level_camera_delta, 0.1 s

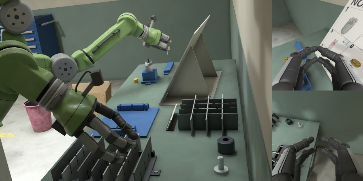R -58 301 572, 71 71 -2, -2 0 -100, 17, tips 18 -16 146, 18 17 146, -18 17 146, -18 -17 146. L 102 309 1496, 64 53 56, 66 0 -75, 0, tips 18 5 147, 18 -8 146, -18 -7 147, -18 9 147. Base. Camera 469, -4 32 95, 99 12 0

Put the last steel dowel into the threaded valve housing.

R500500500500500500501t500500500i500500500m500500500r500500500 L473500500500482500501t500498498i500503499m500506498r500494498 B500500500
